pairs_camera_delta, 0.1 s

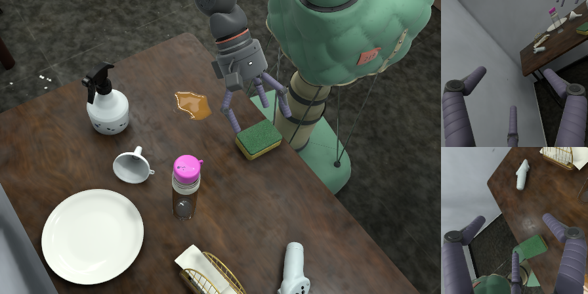R 84 -55 839, 38 85 36, -88 46 -16, 102. L 703 -73 858, -77 55 -33, -63 -59 51, 102. Camera 890, 10 -50 -86

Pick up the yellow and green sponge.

R: position x=+4 y=+5 z=+19 rotation rx=+5.7 ry=-10.0 rz=+7.1 grip=+1 | L: rotation rx=-0.1 ry=+0.0 rz=+0.0
